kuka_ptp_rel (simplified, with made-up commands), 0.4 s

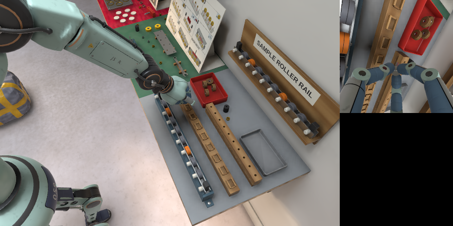R joints -6 30 107 3 2 12, 598 73 118, 54 8 -84, 84 -18 52, 8, tips 0 -12 147, 9 5 145, -12 7 147. Torso joints 272. Base. Camera 363 -402 778, 19 55 -81, 92 -39 -5

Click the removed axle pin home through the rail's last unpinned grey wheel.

PTP_REL {A1 -4.14, A2 -2.80, A3 17.35, A4 5.42, A5 -27.42, A6 8.63}
GRIP(0.0)
